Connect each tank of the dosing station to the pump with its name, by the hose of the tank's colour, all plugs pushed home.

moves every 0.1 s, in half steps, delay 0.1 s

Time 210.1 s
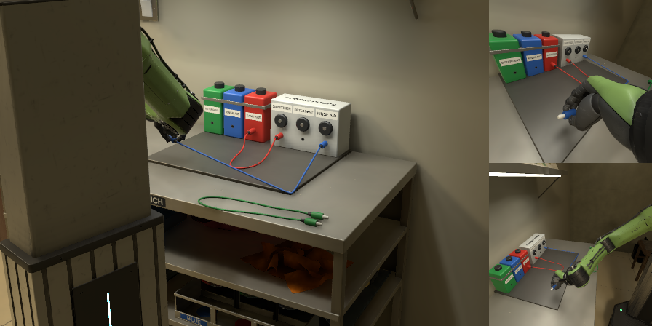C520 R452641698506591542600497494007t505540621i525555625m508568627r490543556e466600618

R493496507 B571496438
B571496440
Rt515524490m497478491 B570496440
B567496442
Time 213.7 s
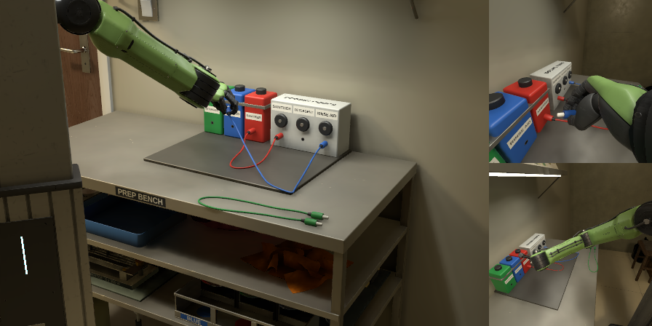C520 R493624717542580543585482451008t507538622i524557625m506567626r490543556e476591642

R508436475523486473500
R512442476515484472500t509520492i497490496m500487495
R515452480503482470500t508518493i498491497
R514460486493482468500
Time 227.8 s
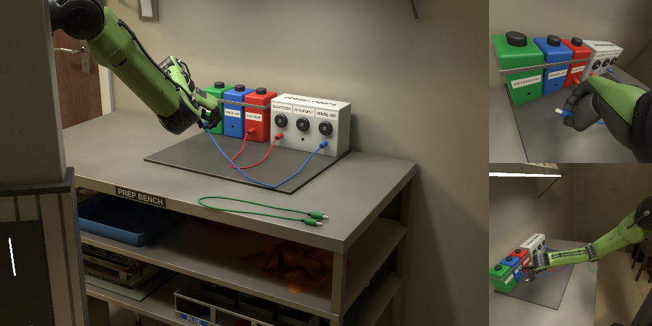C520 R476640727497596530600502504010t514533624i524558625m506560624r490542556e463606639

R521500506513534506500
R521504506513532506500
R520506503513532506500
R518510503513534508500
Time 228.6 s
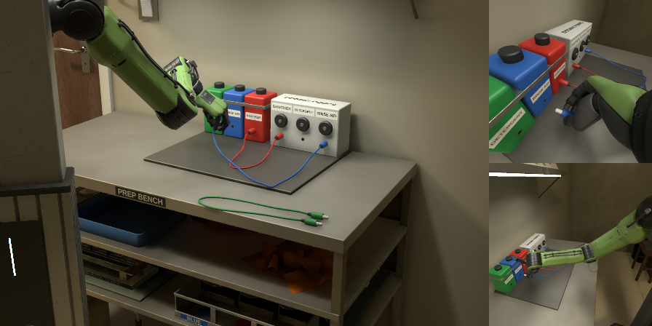C520 R484643729506589546590516458010t514533624i524558625m506560624r490543556e461605644

R506514499506518503500
R504508499
hold
R500498498500500500500
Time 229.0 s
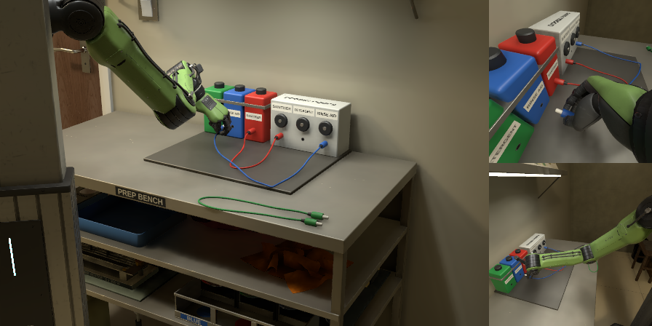C520 R486646730509587549583521448010t514533624i524558625m506560624r490543556e460605645

hold
R500500500t506530487
R504502503494502501500
R507502505487504504500
R509502508481504507500
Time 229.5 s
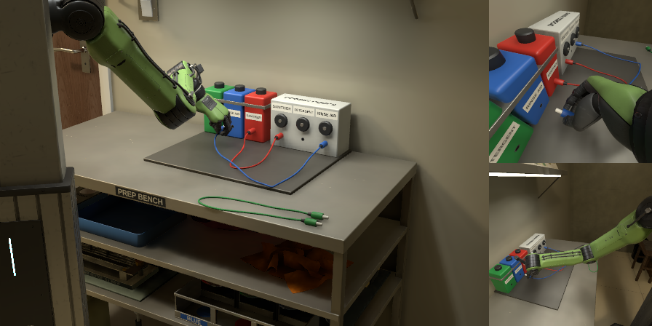C520 R487646729509587548582520447010t515533624i524558625m506560624r490543556e460605646

R511502508478504509500
R509500510476504512500
R506498511475504514500
R506498515479502517500
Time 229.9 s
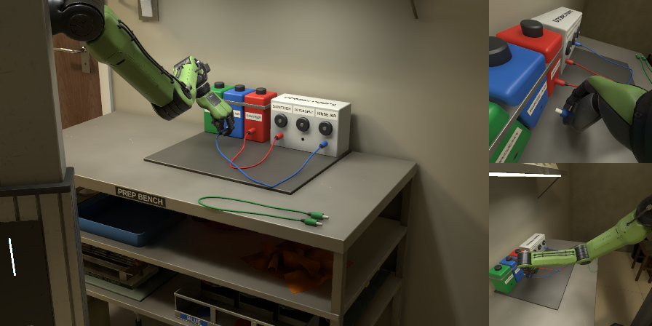C520 R489647731505594534580517442010t515533624i524558625m506560624r490543556e457601656

R509498520483502516500
R511498522492500511500
R513498522501500506500
R512498516503500505500
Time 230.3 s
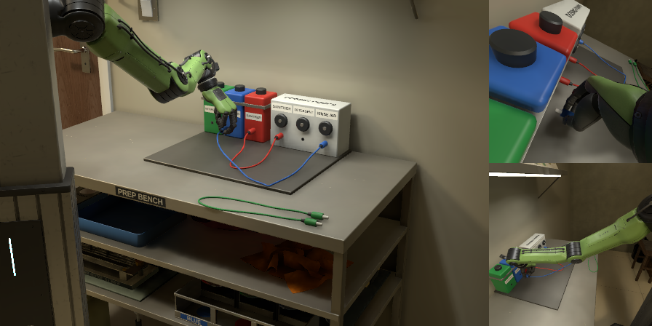C520 R490647734495597522577518439010t515533624i524558625m506560624r490543556e454593667

R510498512
R508498511502500502500
R508500511502500502500
R506500513504500503500
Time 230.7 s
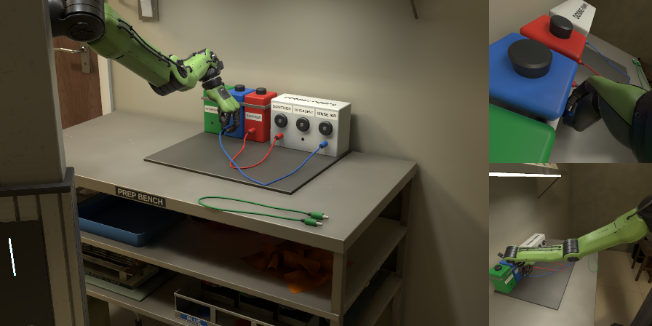C520 R492647737492597523577521439010t515533624i524558625m506560624r490543556e453589671

R506500511504500503500
R504498511
hold
hold
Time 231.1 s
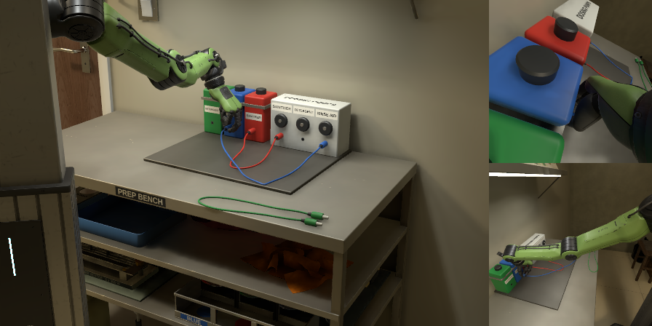C520 R493647739490596525576523439010t514533624i524558625m506560624r490543556e453587673

hold
hold
R500498502t505523491i497487495m499490495
R500500502500500500500t501508498i499495499m500497499
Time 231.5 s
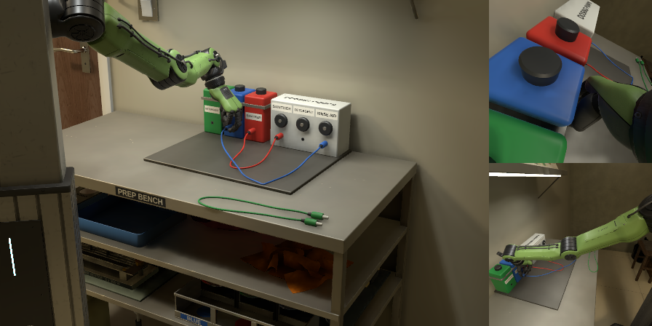C520 R493647739490596525576524439010t515533624i524558625m506560624r490543556e453586673

Rt500499500i500501500m500501500
Rt500498500i500502500m500502500
Rt500497500i500503500m500503500
Rt500496500i500504500m500504500
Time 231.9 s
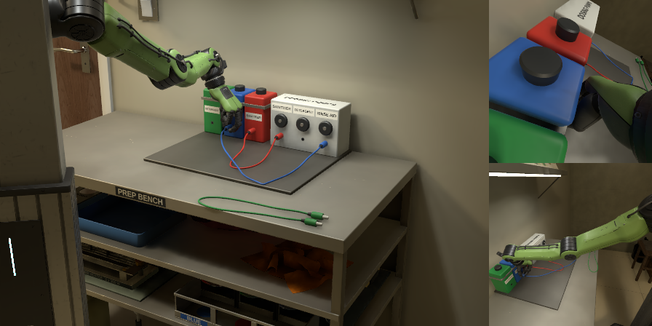C520 R493647739490596525576523439014t514532624i524560626m506561625r490543556e453586673

Ri500506499m500505500r500498504
Rt501498500i500504499m500502500r500497506
R498500498500496498500r500497507
R497500495498494498500r500499506
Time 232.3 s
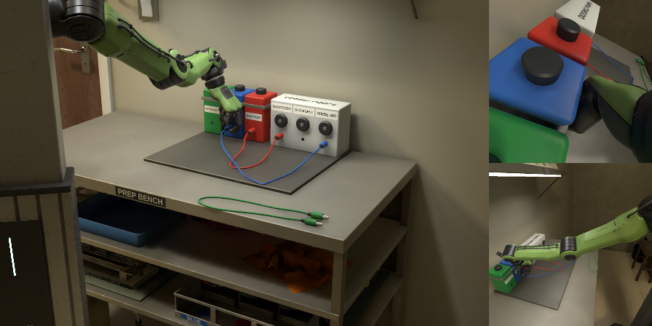C520 R493647740490596525576524439023t514528624i524565625m506567625r490541559e453586673

R495500493496490497500
R493500491496488497500
R493500491497488495500
R495500491498492498500t500504500i499497500m500497500r500500501
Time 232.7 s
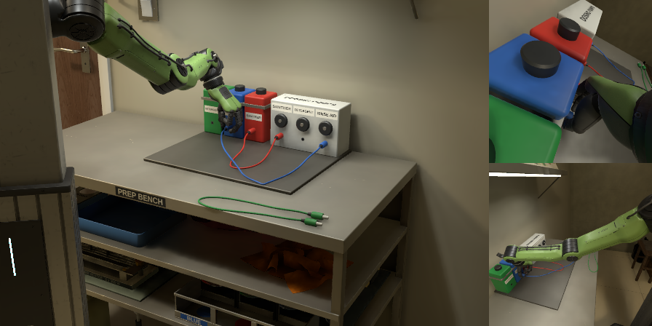C520 R492647738490597523580521444023t515528624i524566625m506566625r490540565e454589671

R499500496t500505500i499496500m500496500
R500500502500498500500
Rt500504500i500496500m500496500
Rt500504500i500496500m500496500
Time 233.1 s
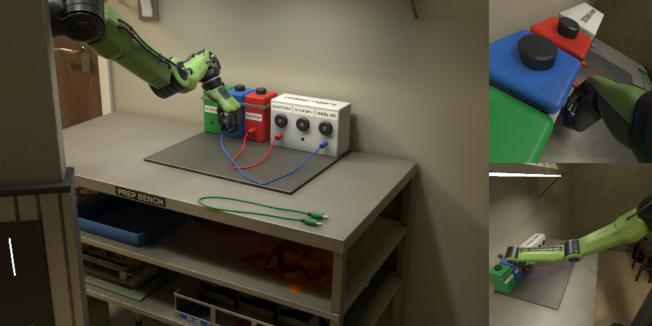C520 R492647737491597521583520447016t515532624i523562625m506562625r490540566e454591669

Rt500499500i500501500m500496500
R500500500m500496501
Rm500496501
Rt501508498i500496499m500498499
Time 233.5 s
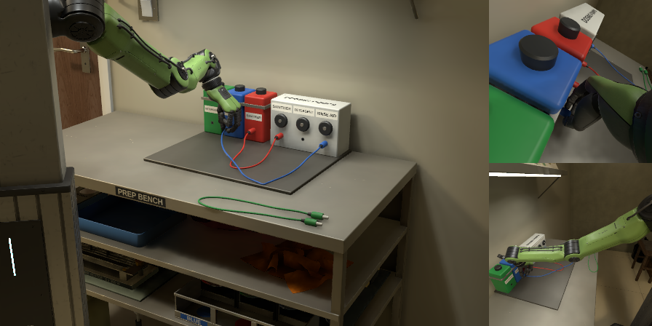C520 R492647737491597521583520448014t515532625i524563625m506558625r490540566e454591669

Rt502521493i499490497m500493495r500500498
Rt503525491i498488496m499491494r500500497
R501498506t503524490i498488496m499489494
R500498510502500502500t503528488i498486495m499487493r500500497
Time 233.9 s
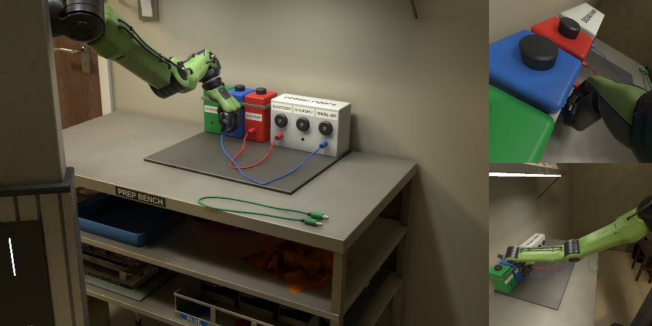C520 R492647737491597521583520448009t515535624i524561625m506557625r490540565e454591669

R502498514502500502500t505533484i498483494m500485492r500500497
R503500517504500503500t506537480i497481492m499482490
R503500521504498503500t507540476i496478490m498480488r500500497
R504498525506498503500t507544472i496476489m496478486
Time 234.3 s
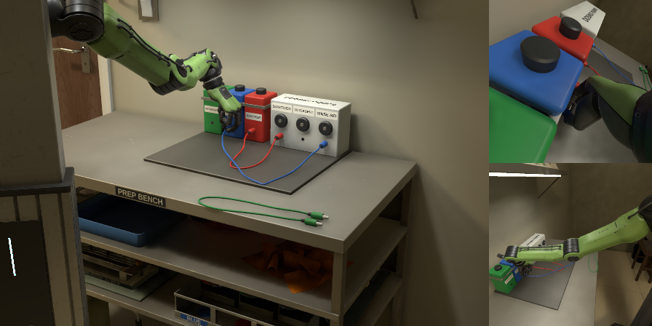C520 R492647738489597521582521447008t515536623i524561625m508558625r490540561e454589671

R504498527i497476489r500501497
R502498527506498501500
R502496525506498501500r500501498
R504494525
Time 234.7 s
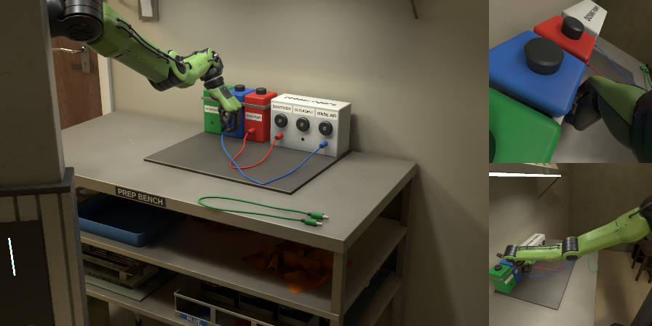C520 R492647739487597522581523447007t513538623i522562625m506558625r490541558e453587673

hold
R499498518t508543473i496473488m498475486r500502499
R499498518
hold
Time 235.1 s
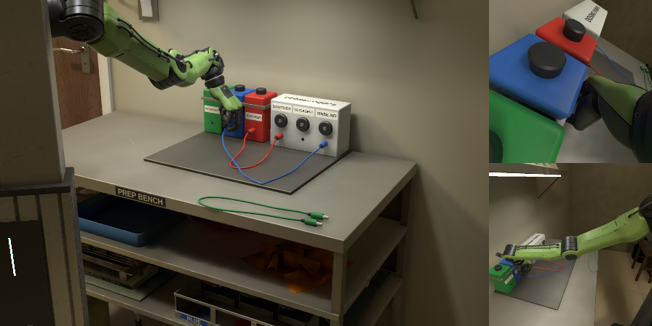C520 R492646739487597522581523446007t514538623i523562625m506559625r490542556e453587673

Rt508542474
R500500514504496499500t505532483i497480492m499482490r500499502
R500502510503496496500t502507497i498494498m500497497r500499505
R501502506t501490501i499504500m499508500r500496507
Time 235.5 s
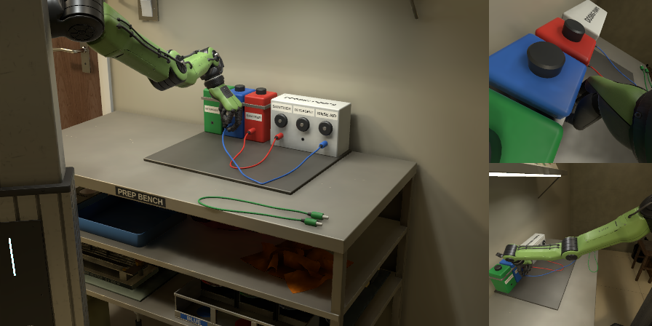C520 R492646739487597522582523447007t515538623i525562626m508559625r490542557e453587673

R502502502501498496500t500487501i499506500m498509500r500498507
R500502500t500486502m499509501r500499505
R501502496t500493501i500503499r500501503
Ri500501500m500501500
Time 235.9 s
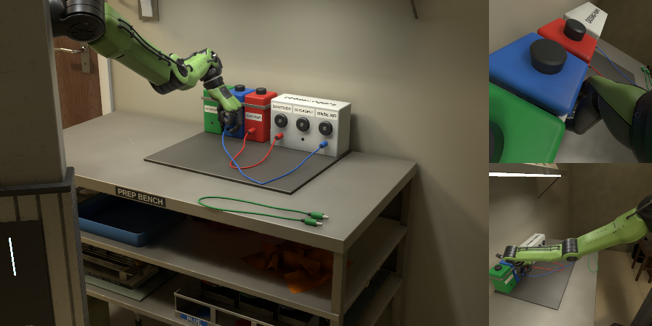C520 R492647740489597522583521448028t515525624i524568626m506569625r490540565e454589671

R500496498t500501500i500499500m501499500r500500501
R493476491499500496500i500499500
R485456481500500490500m500499500
R475454470509500483500
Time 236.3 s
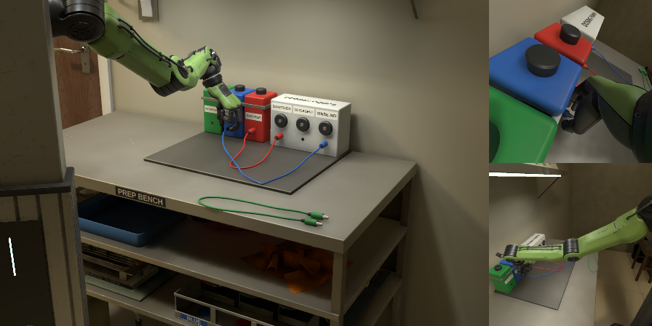C520 R492643738491597522583519448027t515525624i524568625m507568625r490540566e454590670

R466464460515500480500
R483476465506504489500
R513484480490512500500
R531490495478518513500
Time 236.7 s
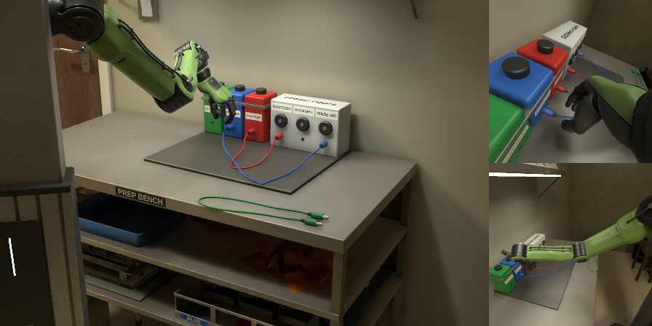C520 R488636731502596527584513447027t515526624i524568625m506568625r490540566e458598658

R535496496475518518500
R528498488476520520500
R519500483480524521500
R507502483485530518500
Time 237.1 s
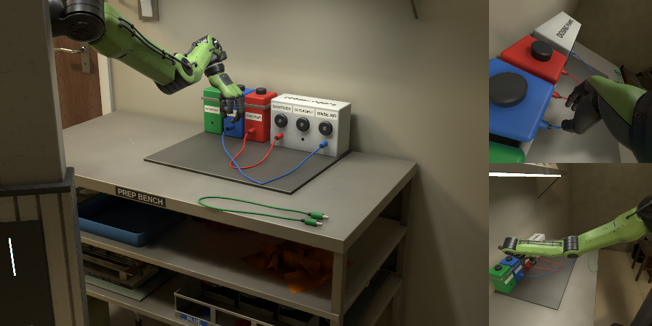C520 R495636729491599510573513433027t515526624i524568625m506568625r490540566e458588669

R498502486490534513500
R494502487493536505500
R494500487496536501500
R496498487496536497500
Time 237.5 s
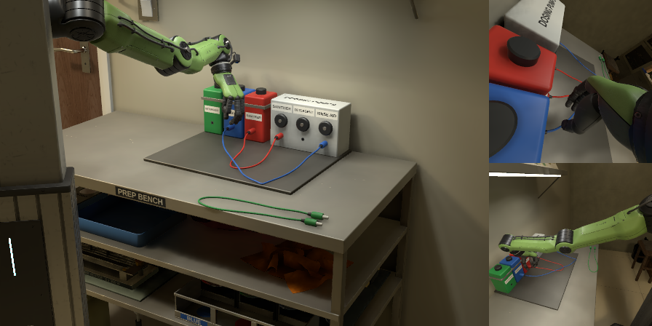C520 R494636726486599506553513416027t515526624i524568625m506568625r490540566e456578677

R496496485497538495500
R497496481495538495500
R497492479492536497500
R494490475492536499500
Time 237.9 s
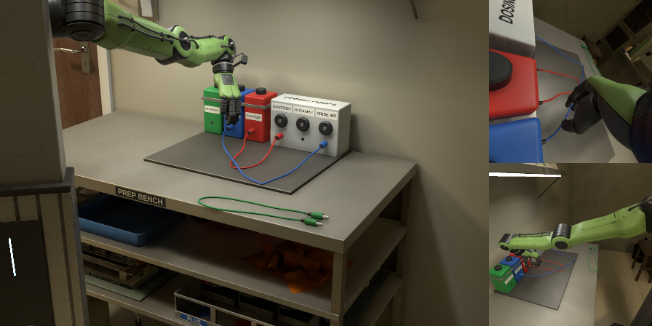C520 R494635722490599506528509404027t515526624i524568625m506568625r490540566e456572681

R491488470489534502500
R489488470489530504500
R488490472489522504500
R491494482493514503500
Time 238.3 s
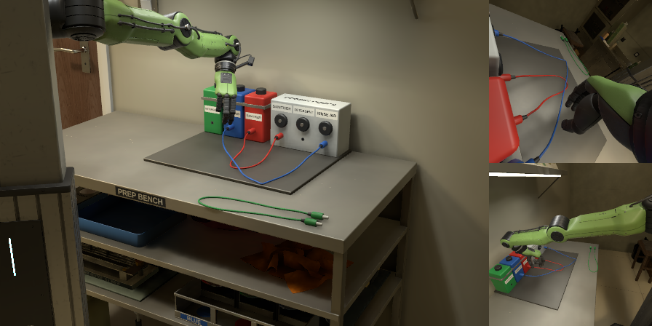C520 R492633716489599502505502400027t515526624i524568625m506568625r490540566e456563683

hold
R500498498
hold
hold
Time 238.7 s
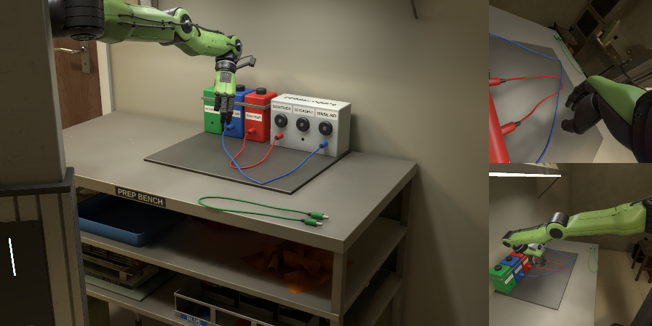C520 R491633715489599500501500400027t515526624i524568625m506568625r490540566e457560684

R498500500
B500500498
B500500491
B499500479
R502500498 B498500466
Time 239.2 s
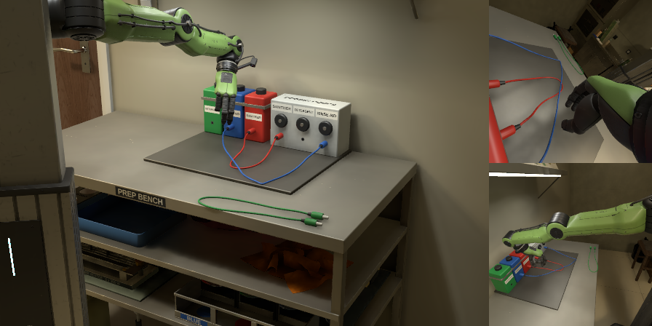C520 R493633713489599500499500400027t515526624i524568625m506568625r490540566e458560683

R505500497500500500500 B498500455
B497500445
R500500498 B497500436
B497500429
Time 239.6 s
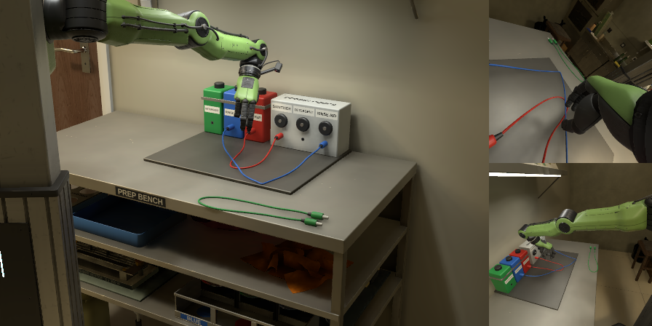C520 R510633694489599502486500401027t515526624i524568625m506568625r490540566e469560671

R500498498 B497500424
B496500422
R500498498 B496500421
B496500421
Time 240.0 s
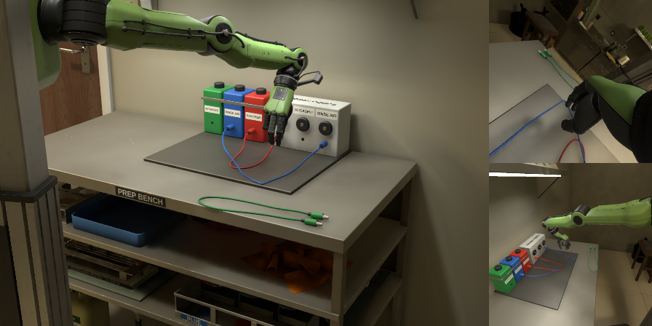C520 R528633665489599504467500406027t515526624i524568625m506568625r490540566e485560648

B496500423
B496500429
B497500436
B498500445
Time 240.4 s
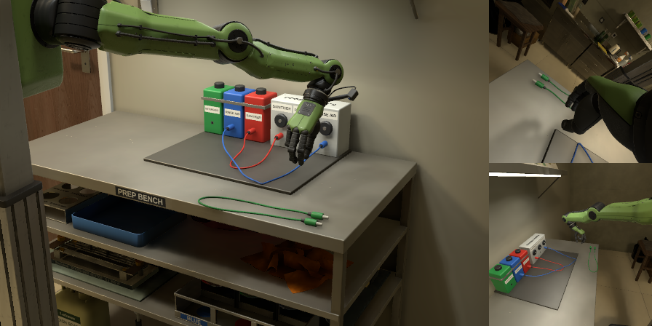C520 R542633623490599506444500417027t515526624i524568625m506568625r490540566e496560620

R499500504 B498500455
B498500467
R497500504 B499500478
B499500490
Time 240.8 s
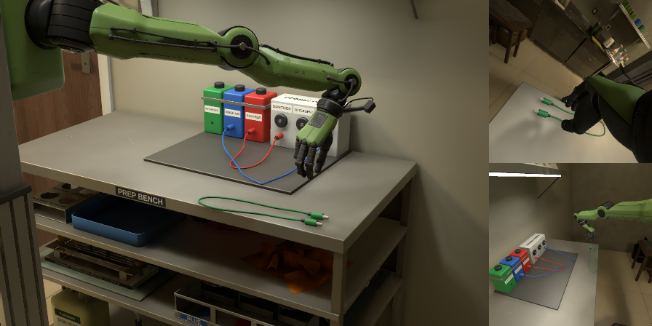C520 R546633601491599508435500424027t515526624i524568625m506568625r490540566e499560602

R499500506
hold
hold
hold
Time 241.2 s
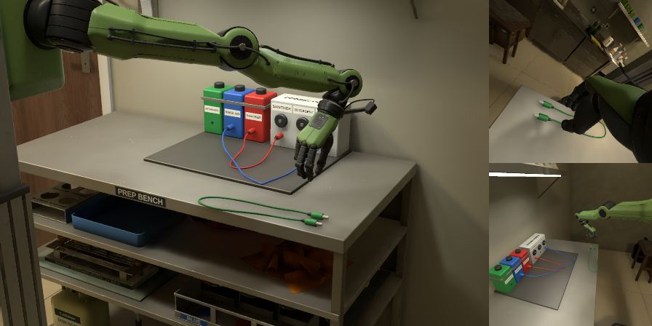C520 R545633600492599508434500425027t515526624i524568625m506568625r490540566e499560600

hold
R495516505496496497500
R490534513490494496500
R483546516488492496500
R483548516488492496500
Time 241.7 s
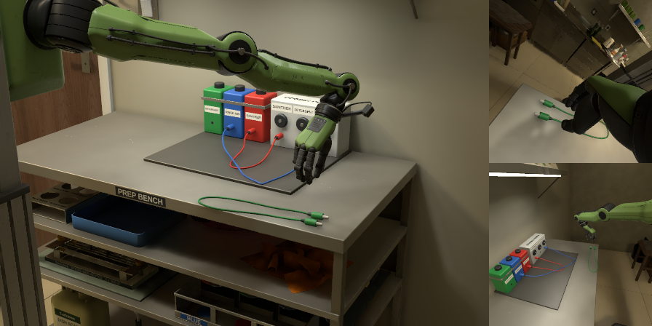C520 R544636601493600504436499423027t515526624i524568625m506568625r490540566e498564601

R484540512490494496500
R486530510494494497500
R493516505
hold
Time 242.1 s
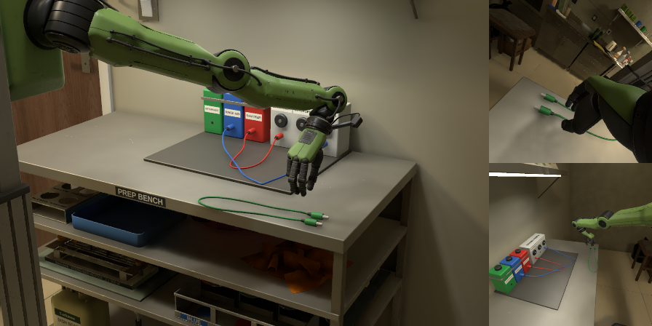C520 R541644603495600497440495421027t515526624i524568625m506568625r490540566e494574603

hold
hold
R508504491497496493500
R517508483494490487500
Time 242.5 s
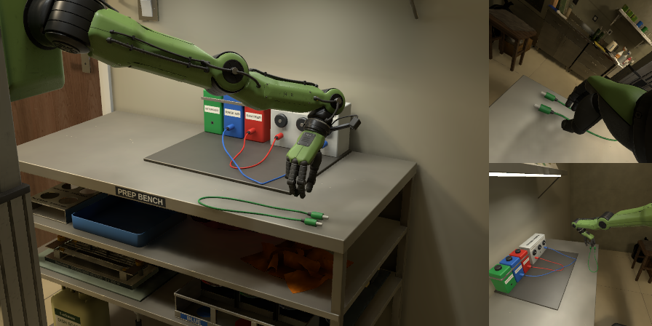C520 R541645604496600497440495420027t515526624i524568625m506568625r490540566e493574603

R522516475493486481500
R522520475495484479500
R514534476497484481500
R506544479498488488500
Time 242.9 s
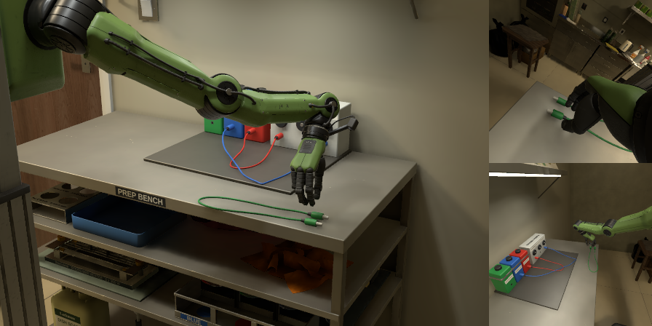C520 R546649599510599493448499414027t515526624i524568625m506568625r490540566e490585596

R502544486501494494500
R503534494503498496500
R502518500502500498500
hold
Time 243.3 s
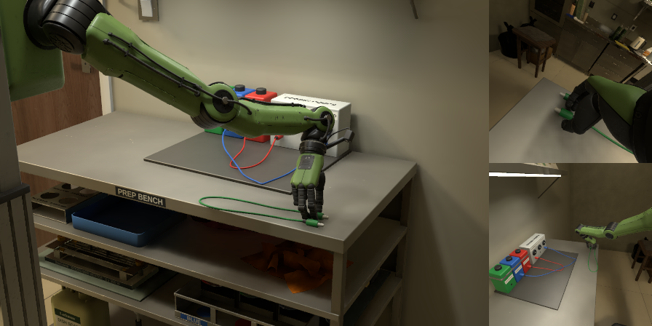C520 R547657596515599494452502412027t515526624i524568625m506567625r490540566e488590593

hold
Rt500504500i500497500m500497501
Rt500505500i500496500m500496501
Rt500505500i500496500
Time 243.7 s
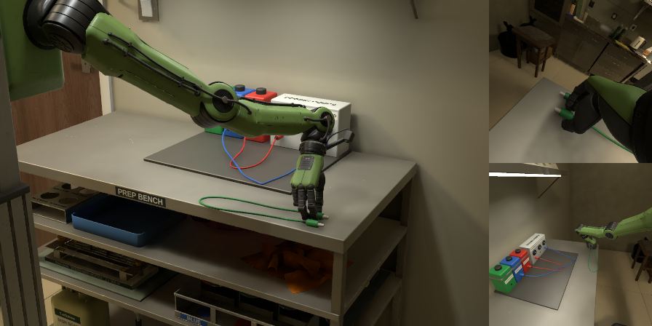C520 R547657596515599494452502412024t515527624i524566625m506566625r490540566e488590593

Rt500505500i500496500m500495500
Rt500504500i500496500m500495500
R502504502t500504500i500496500m500495500
Rt500500499i500496500m500501500
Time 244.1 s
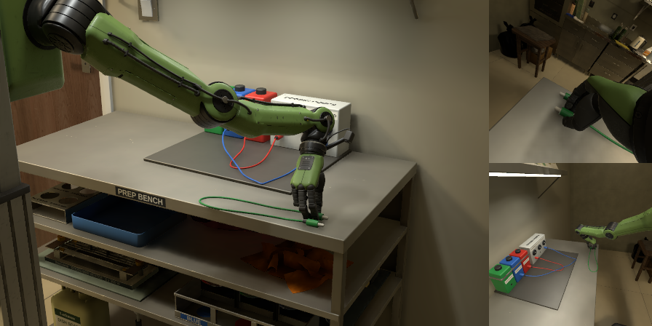C520 R547657596515599494452502412014t515532625i524561625m506561625r490540566e488590593

Rt500507498i500498499m500498499
Rt502519493i499493497m500493497r500500497
Rt503529488i498489495m499488495
Rt504530487i497486495m499486494r500500497
